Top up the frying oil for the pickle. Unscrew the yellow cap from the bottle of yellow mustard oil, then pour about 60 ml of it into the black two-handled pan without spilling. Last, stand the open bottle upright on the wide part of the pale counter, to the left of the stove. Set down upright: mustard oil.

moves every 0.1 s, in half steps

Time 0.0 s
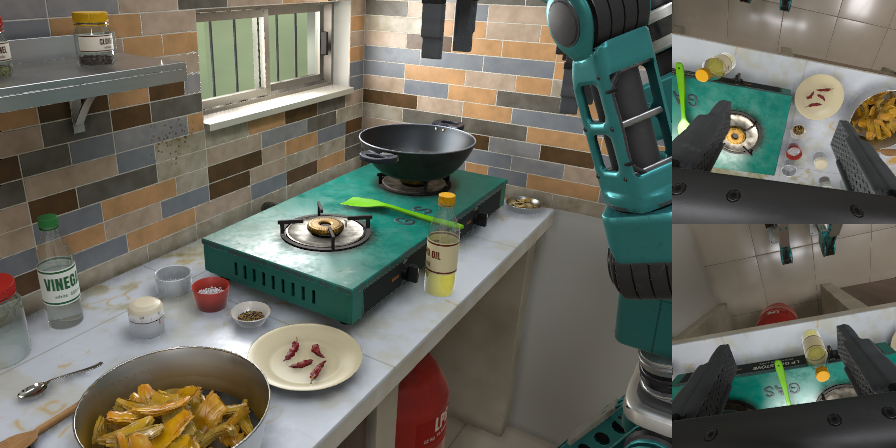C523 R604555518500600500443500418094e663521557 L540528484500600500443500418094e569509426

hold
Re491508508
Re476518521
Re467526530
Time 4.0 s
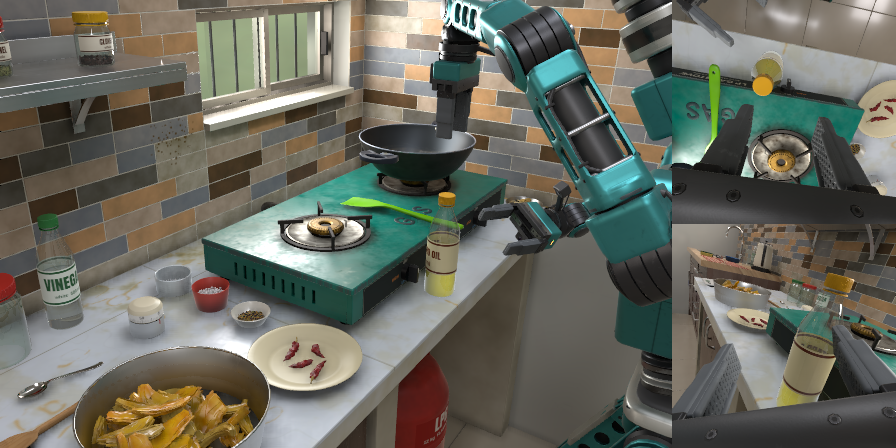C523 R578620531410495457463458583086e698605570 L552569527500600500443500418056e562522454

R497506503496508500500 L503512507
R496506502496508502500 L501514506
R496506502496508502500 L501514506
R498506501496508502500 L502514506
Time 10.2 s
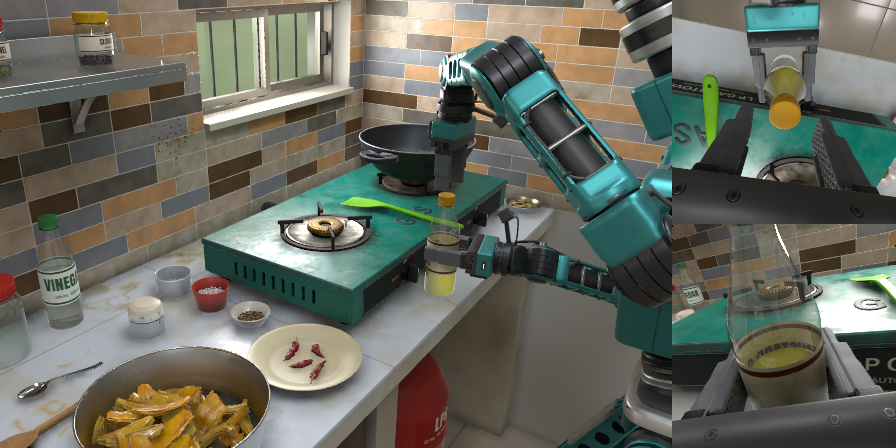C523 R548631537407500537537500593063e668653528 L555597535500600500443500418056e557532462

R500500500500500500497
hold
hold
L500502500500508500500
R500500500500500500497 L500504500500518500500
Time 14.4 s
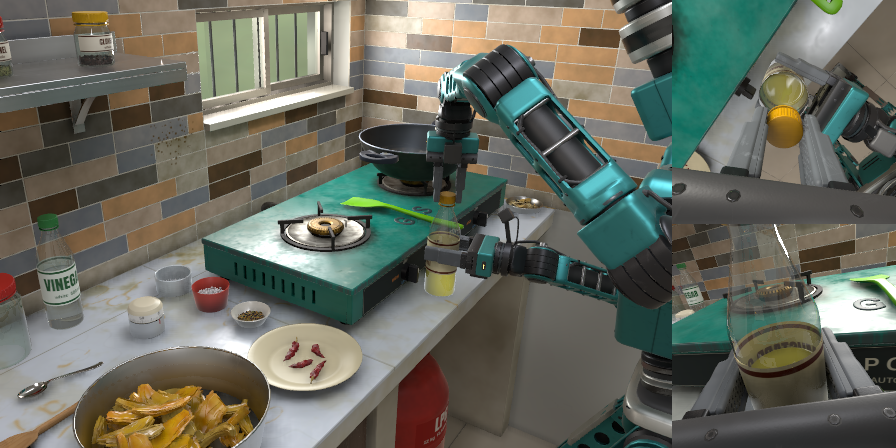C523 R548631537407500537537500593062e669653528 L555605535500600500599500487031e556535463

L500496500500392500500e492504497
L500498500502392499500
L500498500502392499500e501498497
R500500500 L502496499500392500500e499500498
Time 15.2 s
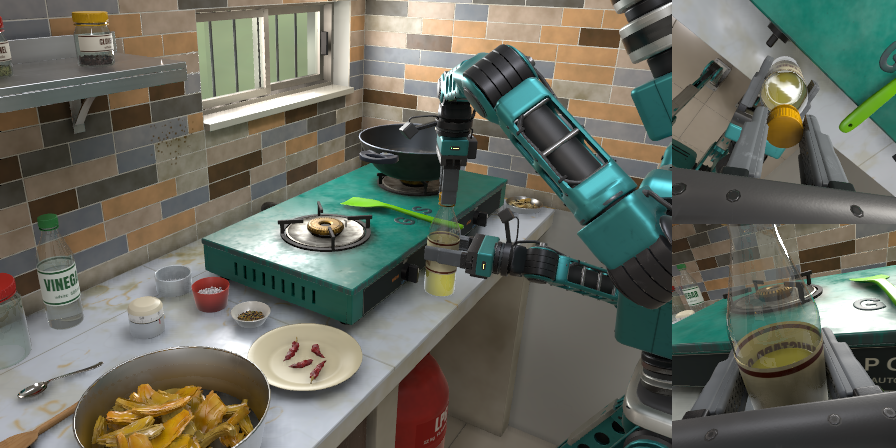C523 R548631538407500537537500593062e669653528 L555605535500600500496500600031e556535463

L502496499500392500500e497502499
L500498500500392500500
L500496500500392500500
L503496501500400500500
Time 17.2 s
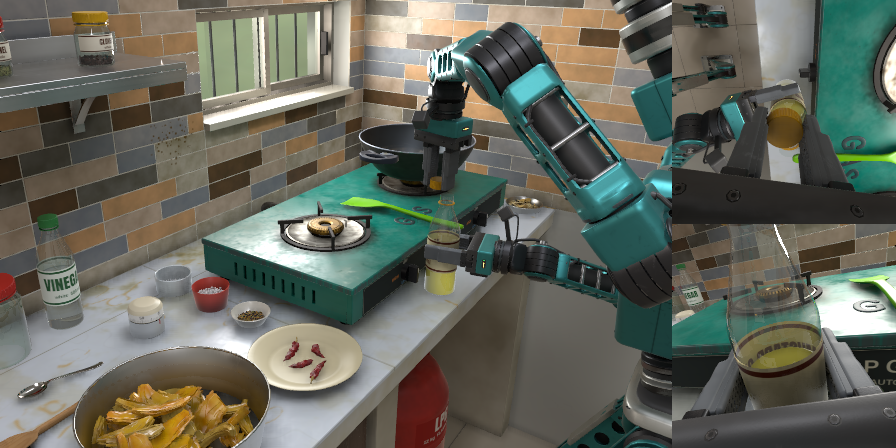C523 R548630538407500537537500593062e668653529 L548593523500600500432500573031e552527450

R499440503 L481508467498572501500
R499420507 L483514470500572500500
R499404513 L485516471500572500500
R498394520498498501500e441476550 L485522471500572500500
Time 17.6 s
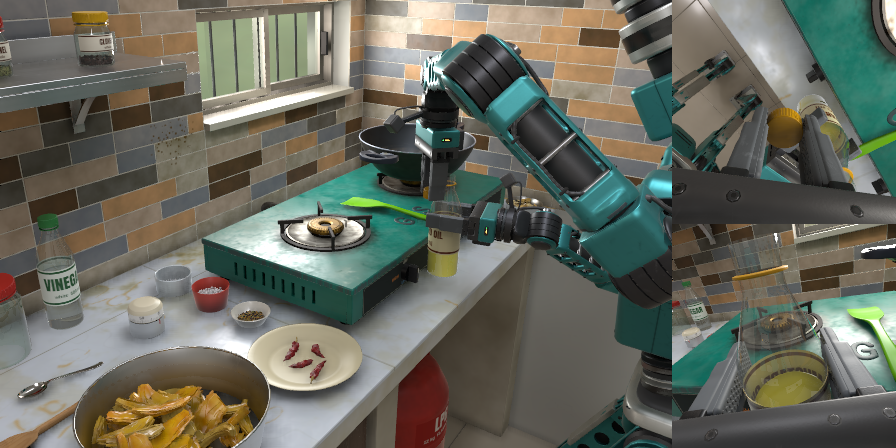C523 R548611540407500537537500593065e660650537 L543597515500600500488500599031e545530443

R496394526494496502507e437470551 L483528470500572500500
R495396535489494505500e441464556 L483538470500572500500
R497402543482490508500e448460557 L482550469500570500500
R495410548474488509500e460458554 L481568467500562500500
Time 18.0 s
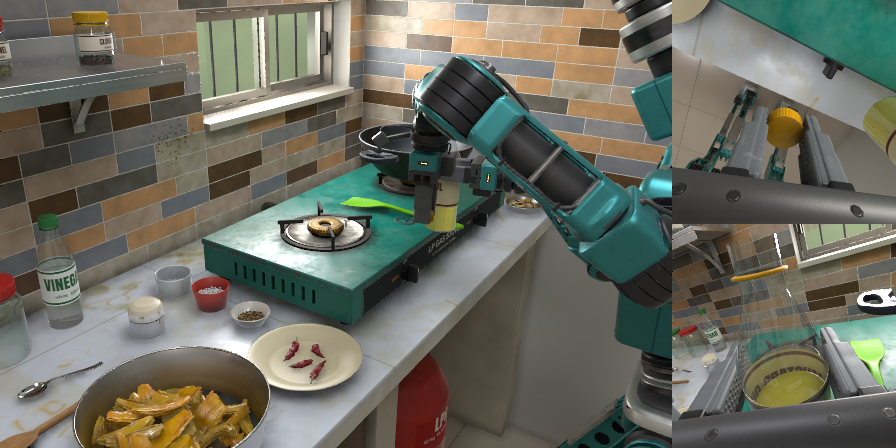C523 R547589548405500531531512594066e647643549 L539606509500600500540500592031e537536437

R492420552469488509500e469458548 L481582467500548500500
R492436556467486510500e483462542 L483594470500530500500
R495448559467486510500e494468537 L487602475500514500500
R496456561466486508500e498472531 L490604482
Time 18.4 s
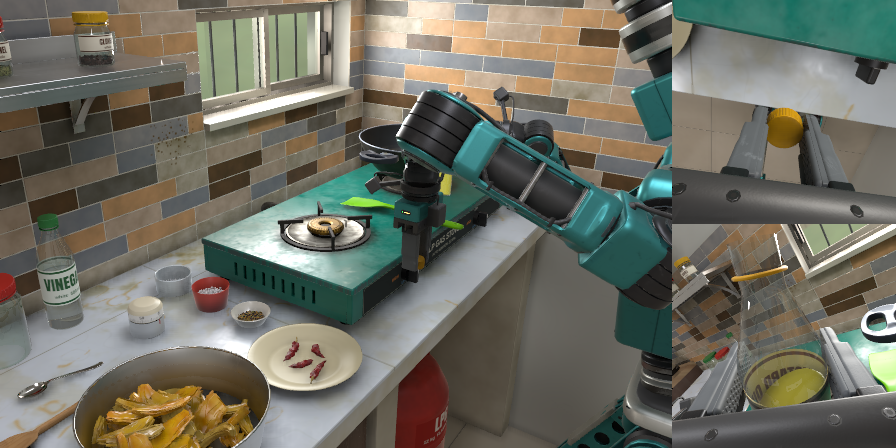C523 R545577559402500522521534592065e643634559 L536625503500600500557500582031e530545434

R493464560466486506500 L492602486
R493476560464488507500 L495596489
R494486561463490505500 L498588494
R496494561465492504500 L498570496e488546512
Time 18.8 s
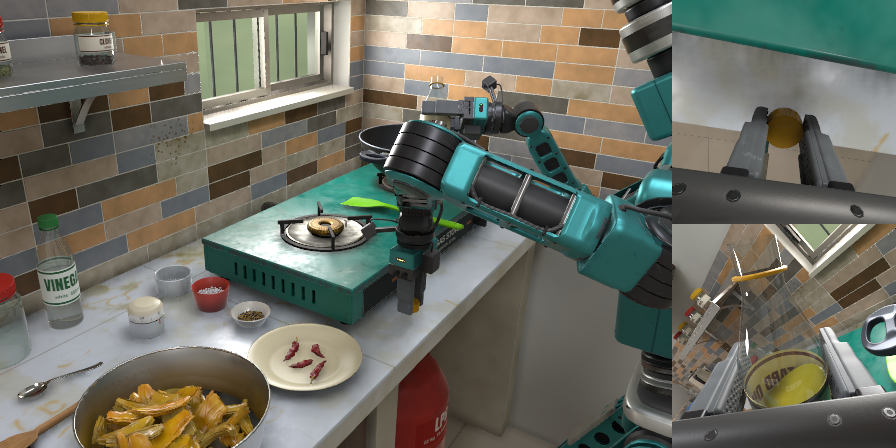C523 R544571574401500512509562578065e643629564 L535648501500600500557500582031e527555437

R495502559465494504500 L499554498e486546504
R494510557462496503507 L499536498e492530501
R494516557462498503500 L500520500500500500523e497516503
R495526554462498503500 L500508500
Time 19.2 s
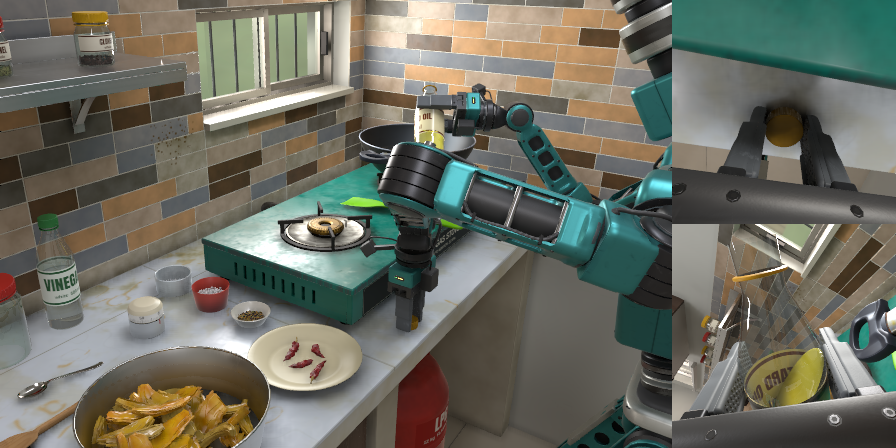C523 R543574587400500508505581558064e643629565 L535655500500600500557500582038e525562438

R495532550462500503500
R497536543464502502500e493514483
R495536535466500502507 L500498500
R497526523470500502500 L500484500
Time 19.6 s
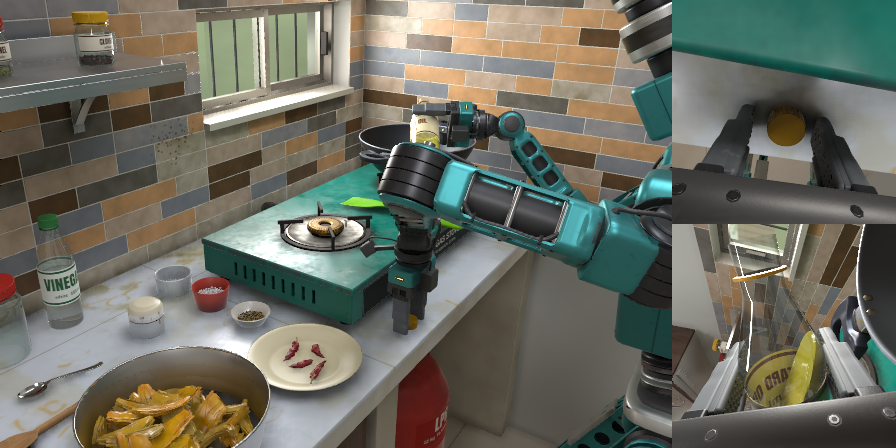C523 R542581596400500508503594535064e642631562 L535655500500600500557500582054e525562438

R499512513477500501500 L500466500
R500502504483500501500 L500442500
R500496500486500502500 L500428500
R501496497486500502500 L502436499
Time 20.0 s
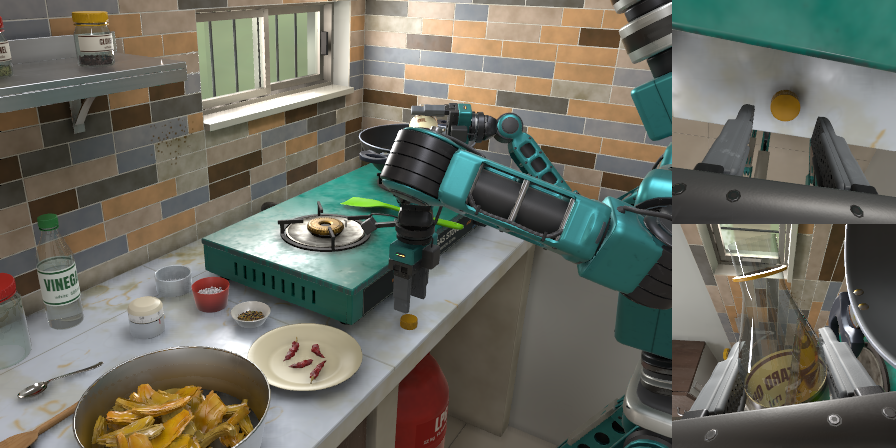C523 R542582597400500508502597524063e641632561 L535644501500600500557500582054e526556435

R501496497487500501500 L502456499
R499496498491500500500 L500478500
R500496500494500501500
hold
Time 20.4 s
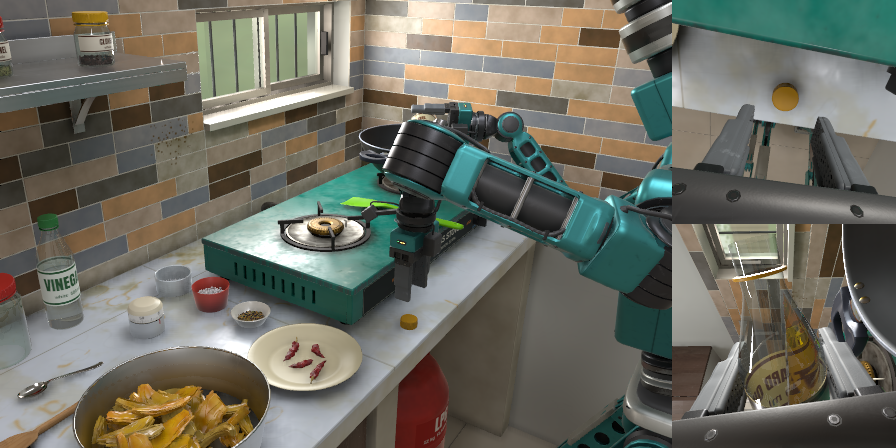C523 R542582597400500508501599517063e640632561 L535638500500600500557500582054e526554433

hold
R499498498
hold
hold
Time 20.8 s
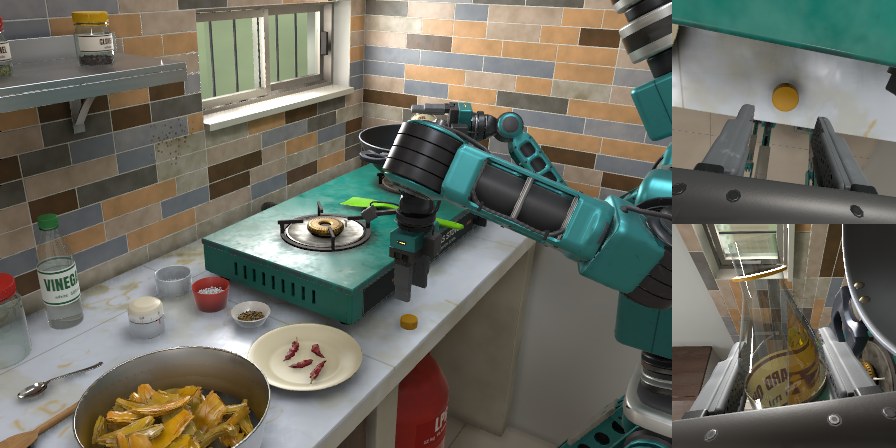C523 R542582597400500508501599517063e640632561 L535638500500600500557500582054e526554433

hold
hold
hold
hold
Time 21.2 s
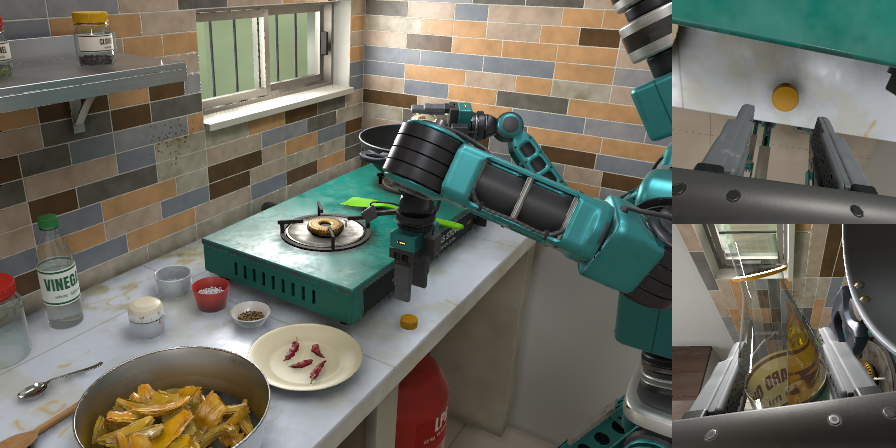C523 R542582597400500508501599517063e640632561 L535638500500600500557500582054e526554433

hold
hold
R501494502494500501500
R502490504487500501500
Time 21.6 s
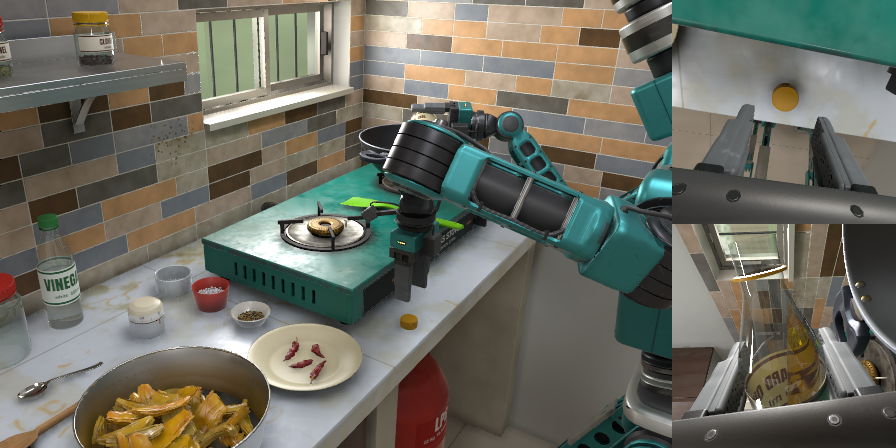C523 R542581597400500508501599514063e640632561 L535638500500600500557500582054e526554433

R501486506485500500500
R500486509485500500500
R500488511486500502500
R501490513488500503500
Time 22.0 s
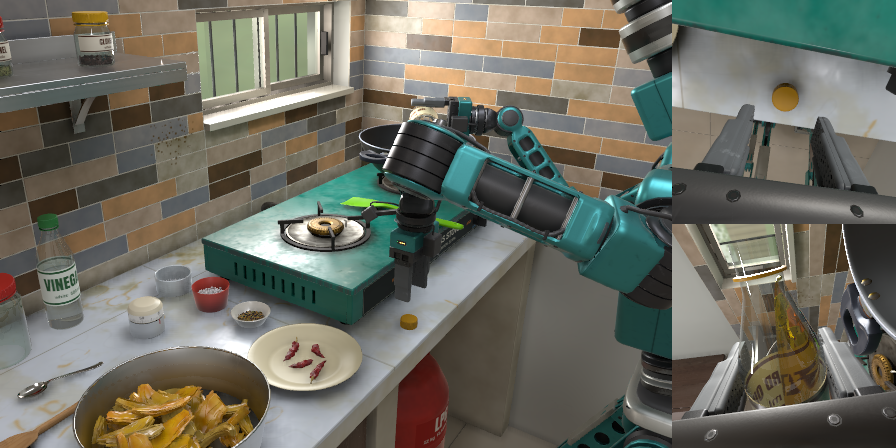C523 R542578599400500508500600503063e638630562 L535638500500600500557500582054e526554433

R501490513
R501492513497502499500
R501494513
R501496513498500501500
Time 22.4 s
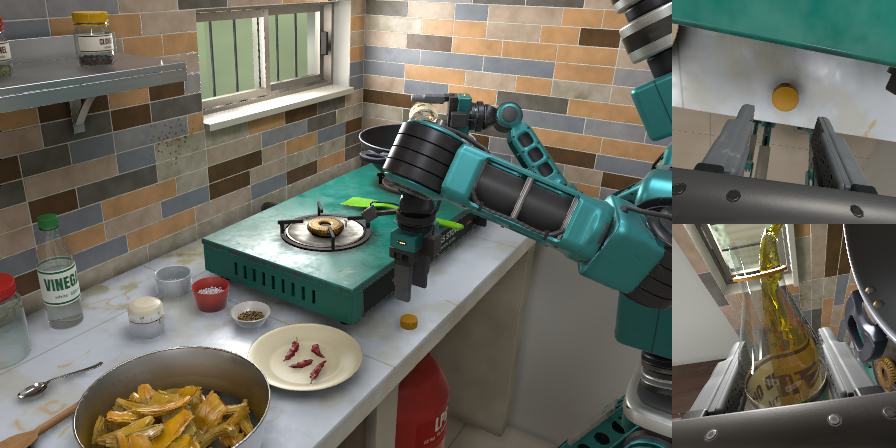C523 R542577602400500509500600502063e637628563 L535638500500600500557500582054e526554433

R501496513
R500496511
R501496506
R502496504497500499500
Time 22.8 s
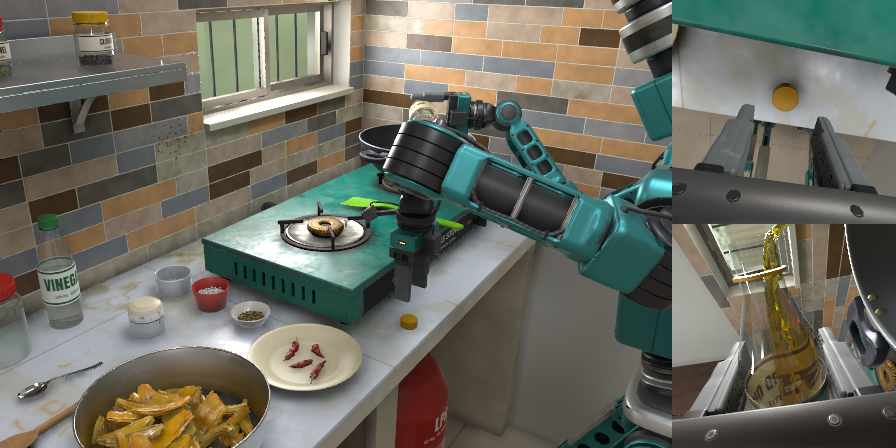C523 R542577604400500509500600501063e637627564 L535638500500600500557500582054e526554433

R501498502
R500498500498500501500
hold
hold
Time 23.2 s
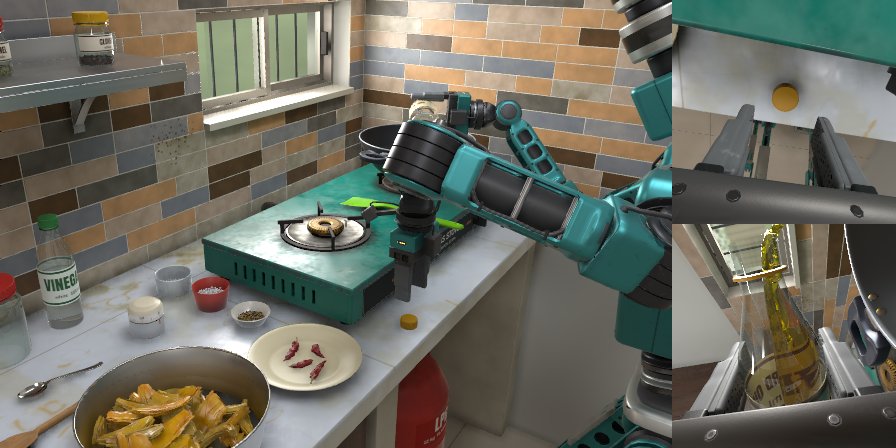C523 R542576604400500509500600500063e637627564 L535638500500600500557500582054e526554433

hold
R500500500500500500500
R500500500502500499500
R500502500
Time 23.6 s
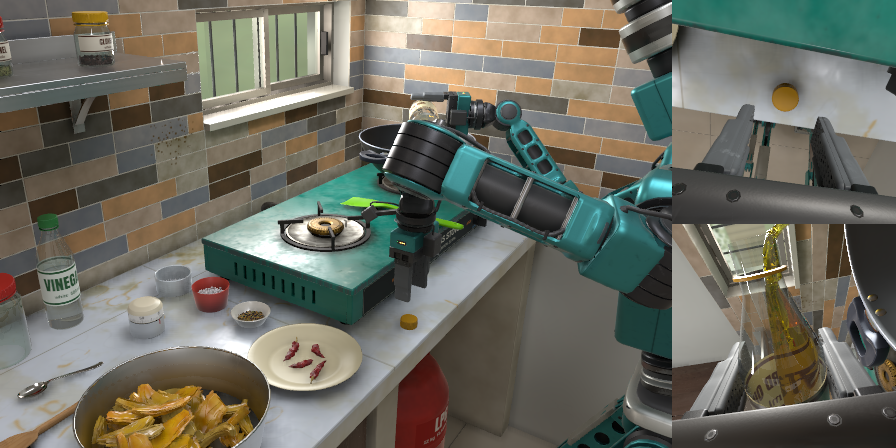C523 R542577604400500509500600501063e637627564 L535638500500600500557500582054e526554433

R500500500502500499500
R500500500503500501500
hold
hold
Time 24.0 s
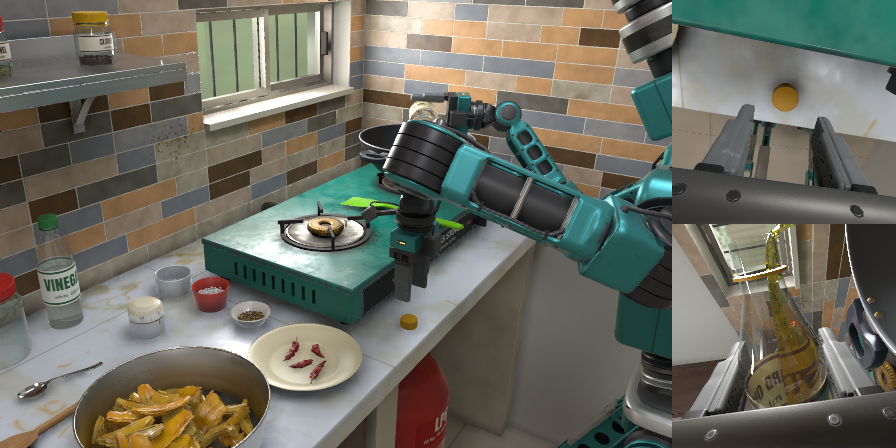C523 R542577604400500509500600503063e637627564 L535638500500600500557500582054e526554433

hold
hold
hold
hold
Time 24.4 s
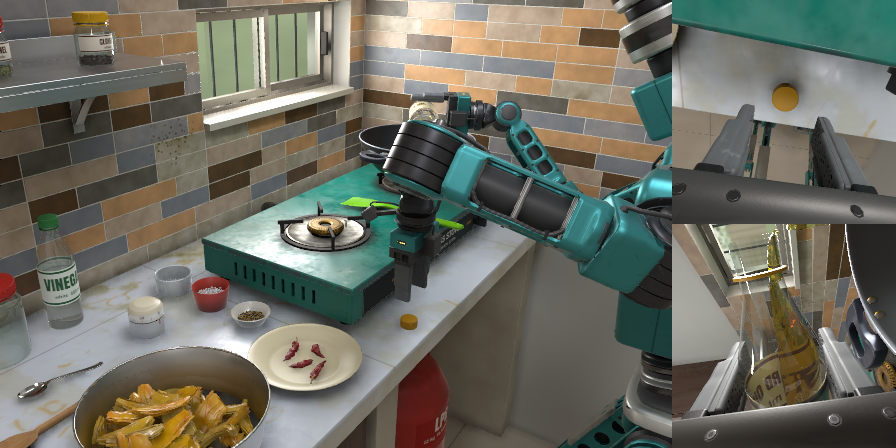C523 R542577604400500509500600503063e637627564 L535638500500600500557500582054e526554433

hold
R499500498502500499500e496502495
R499504498504500498500
R502506499506500499500
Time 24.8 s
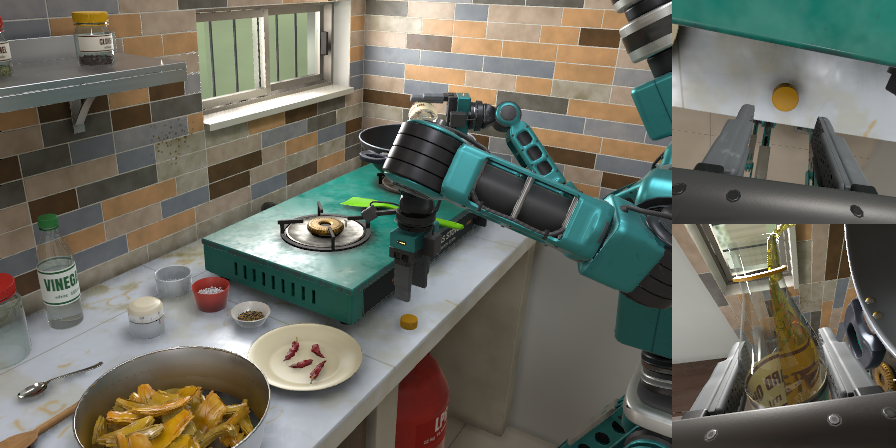C523 R542578604400500509501600505063e637627564 L535638500500600500557500582054e526554433

R502506499508500499500
R500502500506500499500
R500502500
hold
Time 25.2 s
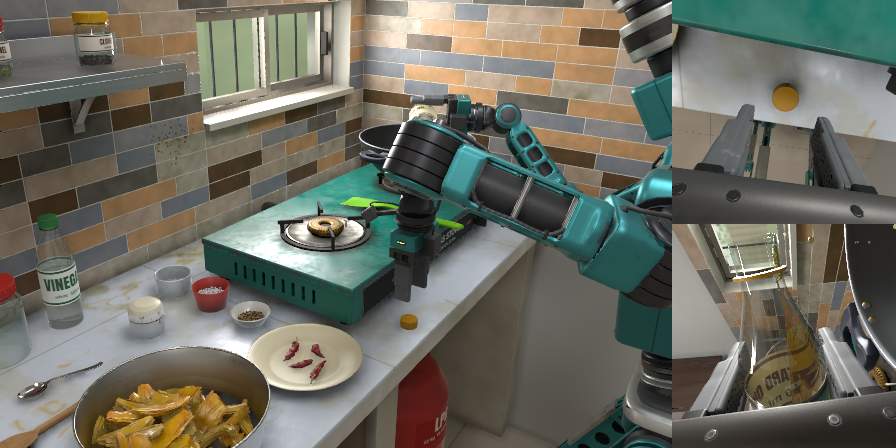C523 R542579604400500508501600509063e638628564 L535638500500600500557500582054e526554433

R500500500500500500500
hold
R500498500
hold
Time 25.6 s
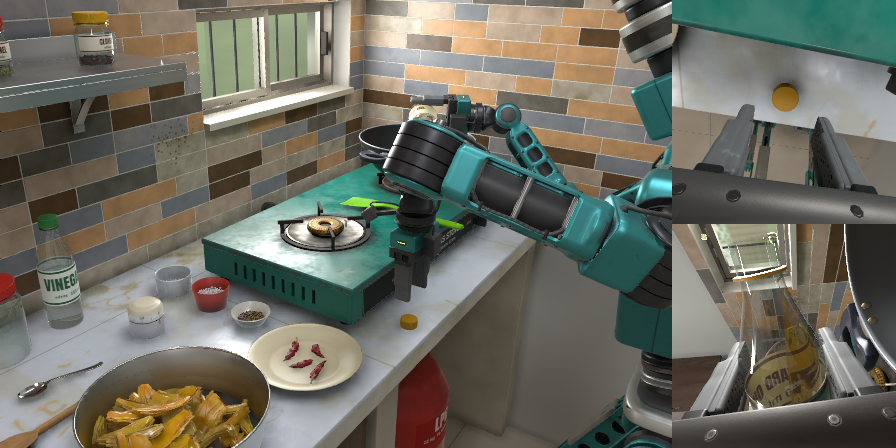C523 R542578604400500509501600509063e638628564 L535638500500600500557500582054e526554433

hold
R500498500498500501507
hold
R500498500500500500500
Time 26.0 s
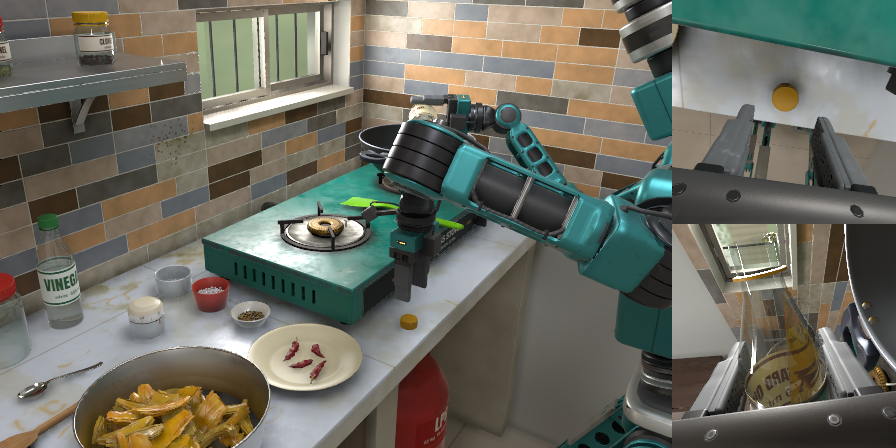C523 R542578604400500509501600509063e638628564 L535638500500600500557500582054e526554433

hold
hold
hold
hold
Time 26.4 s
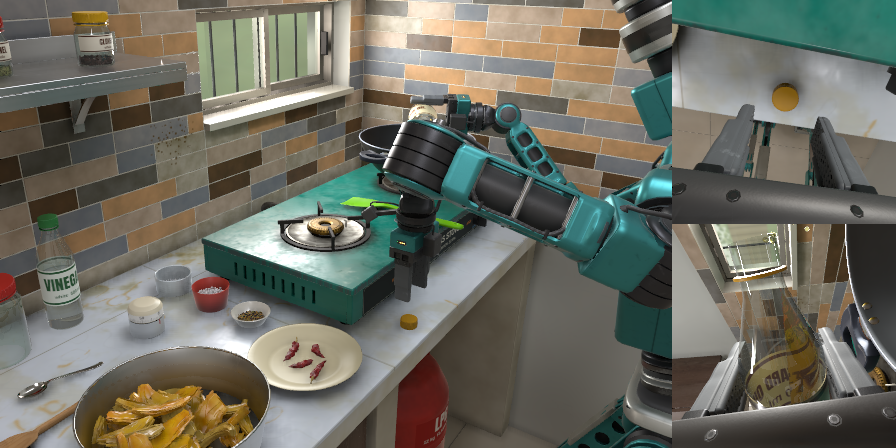C523 R542578604400500509501600509063e638628564 L535638500500600500557500582054e526554433

hold
hold
hold
hold
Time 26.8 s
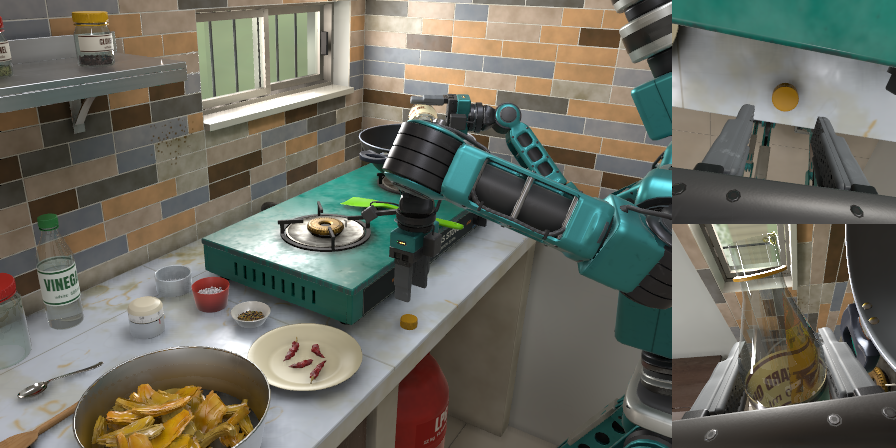C523 R542578604400500509501600509063e638628564 L535638500500600500557500582054e526554433

R502498499496500500500
R500494500492500501500
R500492500490500502500
R500492500491500500500
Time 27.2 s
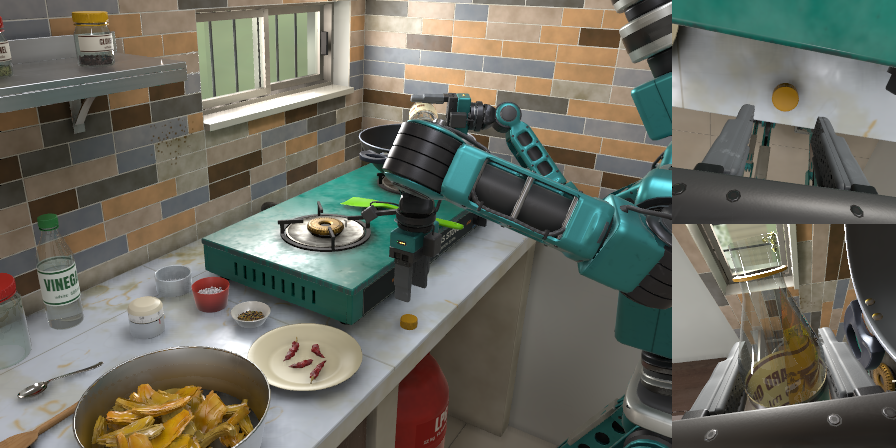C523 R542577604400500509500600504063e637627564 L535638500500600500557500582054e526554433

R500494500494500501500
R500494500494500501500
hold
hold
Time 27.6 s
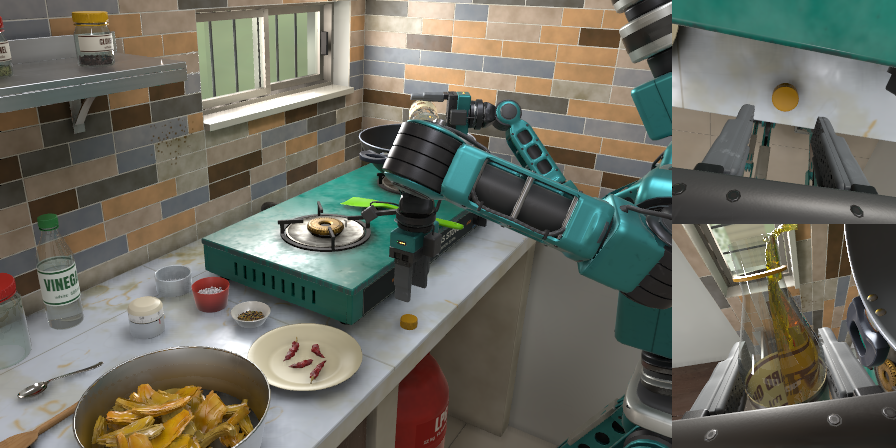C523 R542577604400500508500600501063e637627564 L535638500500600500557500582054e526554433

hold
hold
R500498500498500501500
hold
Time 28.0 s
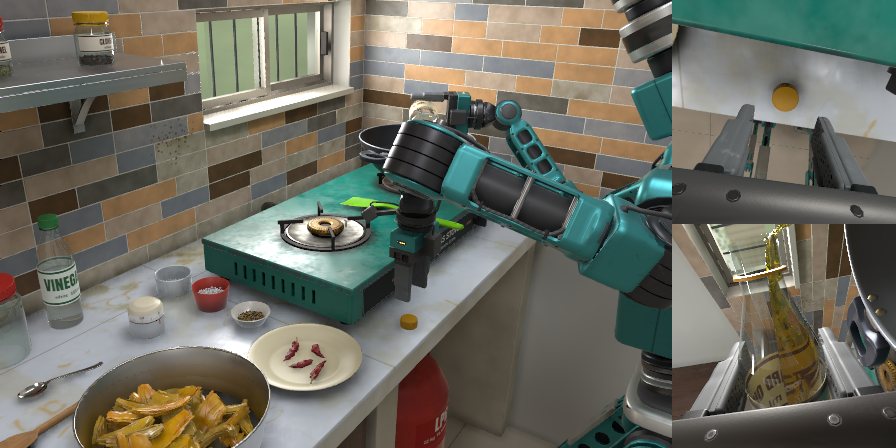C523 R542576604400500508500600500063e637627564 L535638500500600500557500582054e526554433

R500502500503500501500
R501504497508500499500
R501506497508500499500
R500506500508500499500
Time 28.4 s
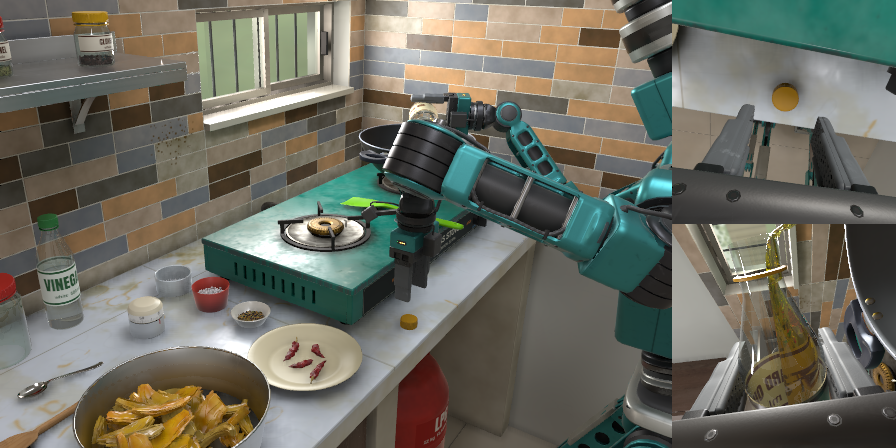C523 R542578604400500509501600506063e638627564 L535638500500600500557500582054e526554433

R500504500506500499500
R500502500
hold
R500500500500500500500
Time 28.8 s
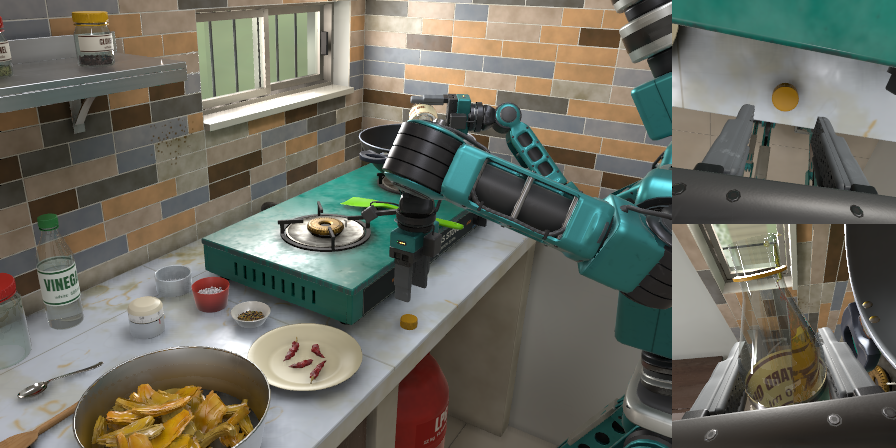C523 R542578604400500509501600508063e638628564 L535638500500600500557500582054e526554433

hold
hold
hold
hold
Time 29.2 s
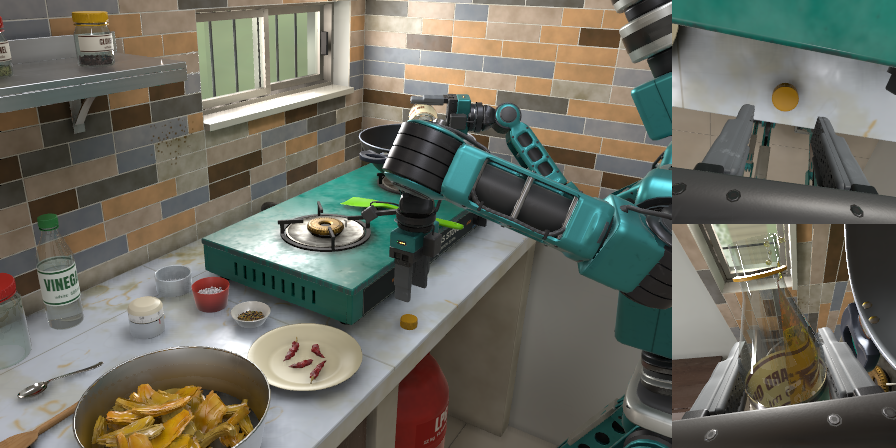C523 R542578604400500509501600509063e638628564 L535638500500600500557500582054e526554433

hold
hold
hold
hold
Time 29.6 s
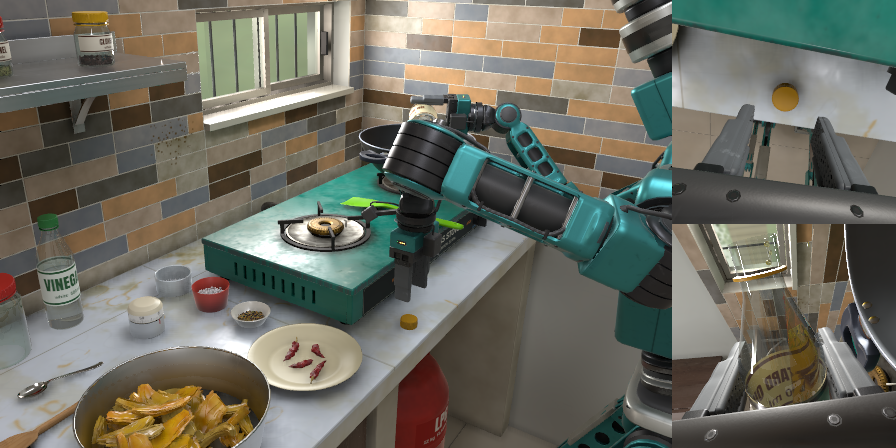C523 R542578604400500509501600509063e638628564 L535638500500600500557500582054e526554433

hold
hold
hold
hold
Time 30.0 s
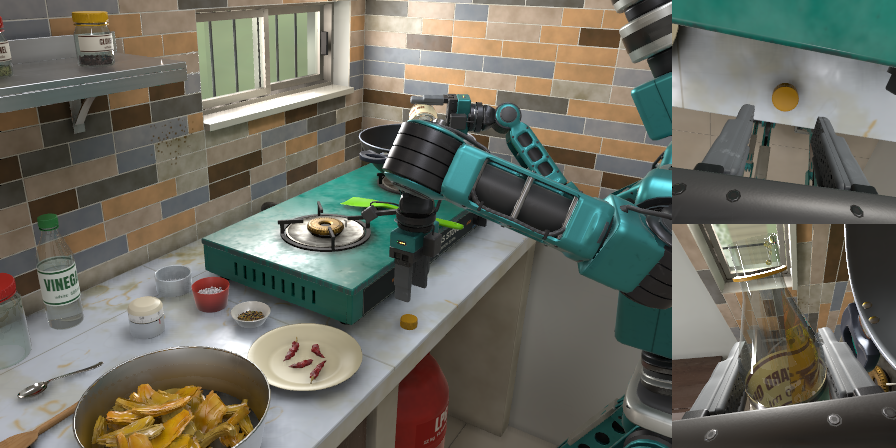C523 R542578604400500509501600509063e638628564 L535638500500600500557500582054e526554433

hold
hold
hold
hold
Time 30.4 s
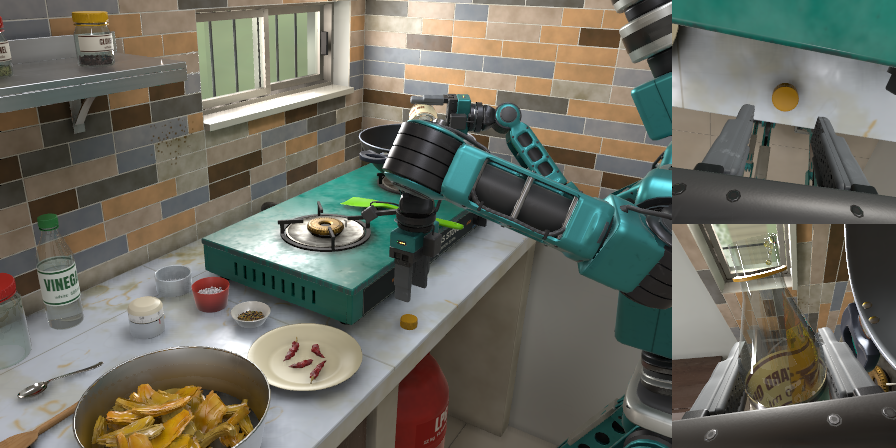C523 R542578604400500509501600509063e638628564 L535638500500600500557500582054e526554433

hold
hold
hold
hold
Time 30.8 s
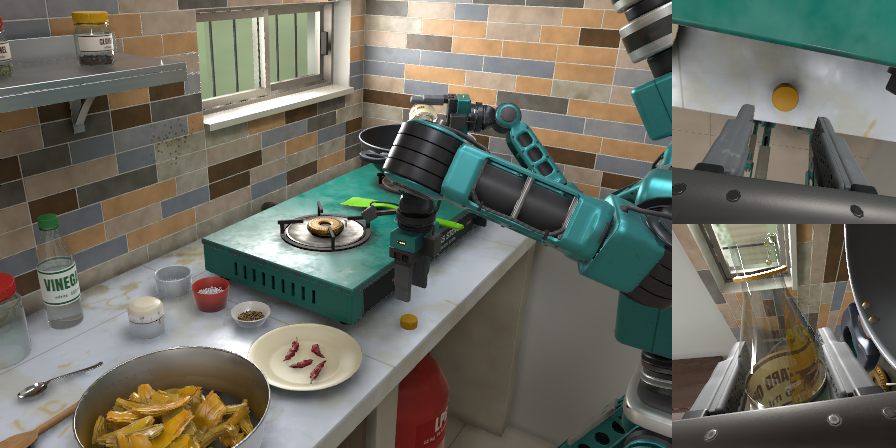C523 R542578604400500509501600508063e638628564 L535638500500600500557500582054e526554433

hold
hold
hold
hold
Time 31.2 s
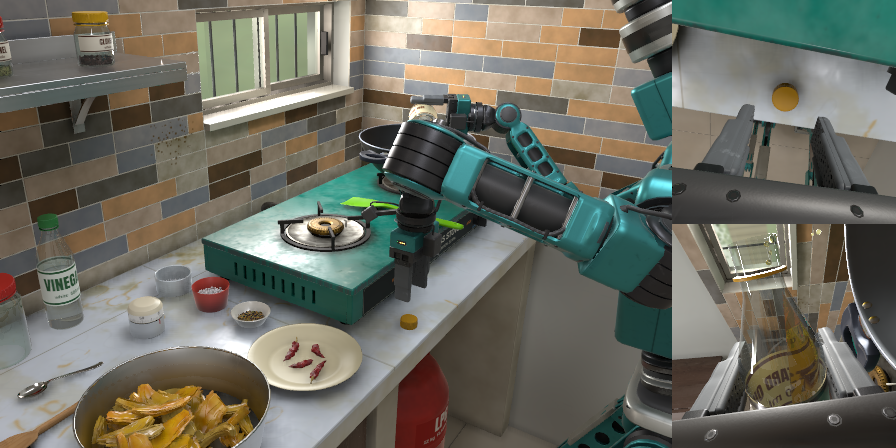C523 R542578604400500509501600508063e638628564 L535638500500600500557500582054e526554433

hold
R499496494504500500500 L495500489504502498532
R501490487511500500500 L490498478510504493500
R500482476521500498500 L486498467519508489500
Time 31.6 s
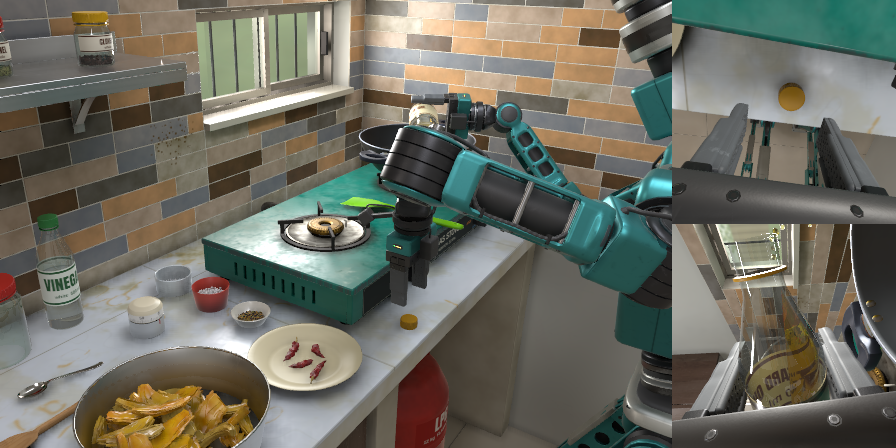C523 R542577602400500509501599515063e638628564 L533638497504600505559494580070e525554429

R501478467530500498500 L488498462525512487500
R500476461534500498500e501500502 L497498462529514485500
R500476459534500498500 L504500470531516486500
R500476454534498498500 L510500478532518488500
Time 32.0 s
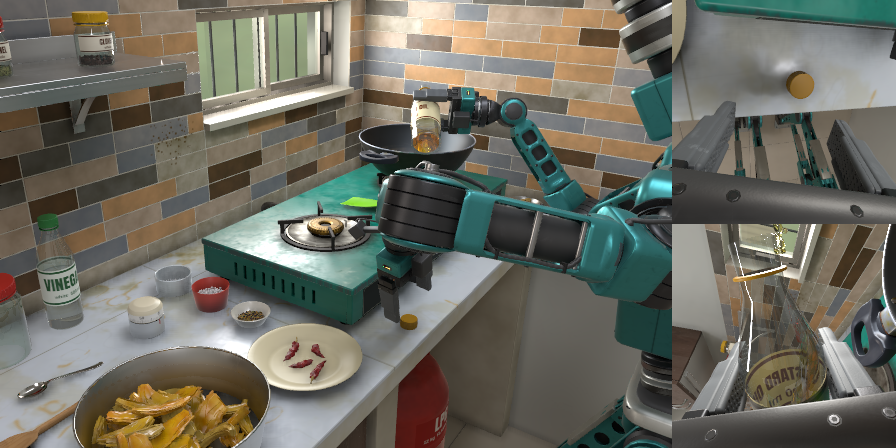C523 R542573594400500509503593537063e639627565 L533638491514596524565473571086e523561408

R502478454534498498500 L513500486532516488500
R501480452534496498500 L517498493533516490500
R499480448534496498500 L518498497534516494500
R501484447536496498500 L522498501536516498500
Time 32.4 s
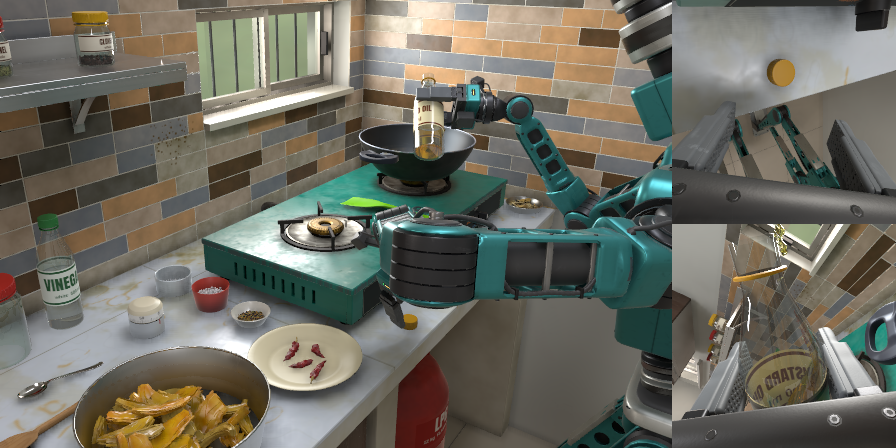C523 R542568582400500506504577563063e641626566 L536637488526584547571450550086e524569393

R500486445536494498500e502494504 L521496504536514498500
R500488444534494498500e499496503 L518494507535514500500
R499492442532494499500e500496504 L519494509537512504500
R501496443535492500500e502496504 L519492514537510506500
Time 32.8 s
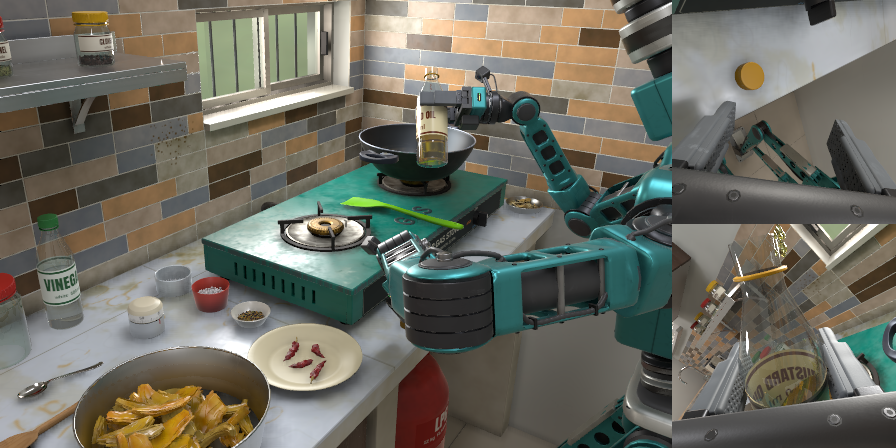C523 R542566570400500502501557582063e641625567 L541636490530569566575440527086e527576384

R501496441535492500500 L519492514535510506500
R500500439533492501500 L517492514536508508500
R500504439533492501500 L516492517537506510500
R502508438536490502500 L514490518536504513500
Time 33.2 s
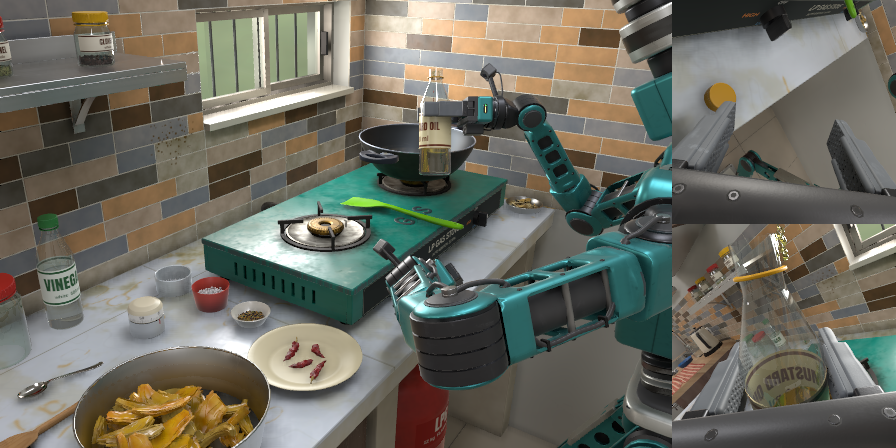C523 R542566556400500496496533594063e642624568 L545634494530551581581441506086e530583379

R501514436536490502500 L514490518536502513500
R500520435534490503500e513494510 L513492516537498515500
R501526432532490504500e523484518 L511492515535494515500
R501536432525492502500e521488513 L508492514531490517500
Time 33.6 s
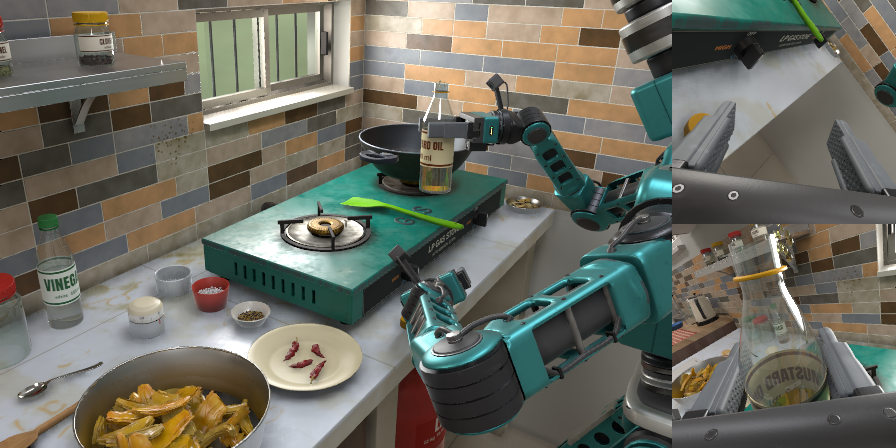C523 R542572542401500488488507599063e645622570 L547632497524530592586450494086e533594376

R502544434518492501500e513504501 L507494510527488517500
R501554436512492502500e513514494 L503496507524486516500
R499562442504494500500 L502496504522484516500
R501570447500494500500 L499498498521480517500
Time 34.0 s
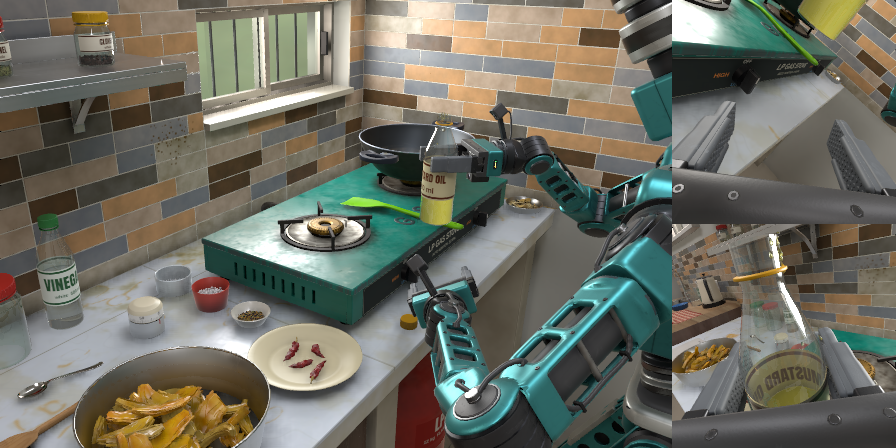C523 R542584528401500484484501599063e648625569 L547631499509515598593463497086e540607373

R501582452500496500500 L497498493519476518500
R501592458e531546460 L494498487515472520500e569566479
R500596465e536540463 L494500481511470521500e570556481
R500596474e540538461 L493500475507468521500e563538479
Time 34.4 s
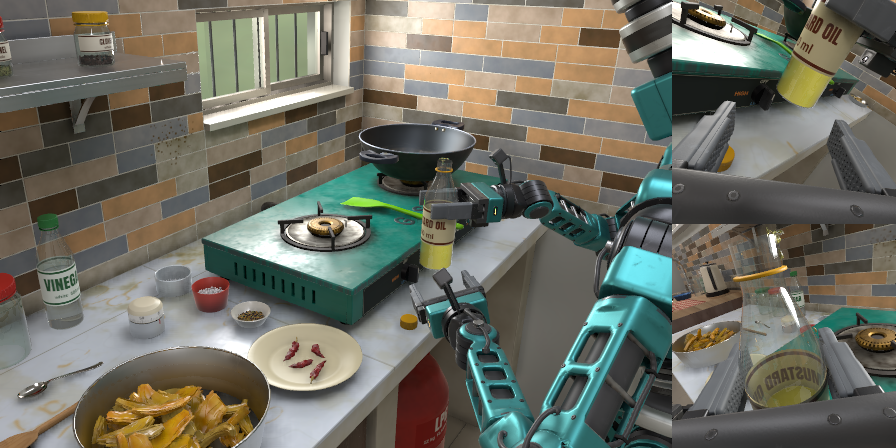C523 R542602520402499482482500598063e654636560 L546631496490506599596475511086e554620368

R500590485e538536462 L496492471503468523500e550522480
R500576491e533528466 L497488468500470524500
R500560496 L502484469497474523500
R501546497 L505482472495478519500
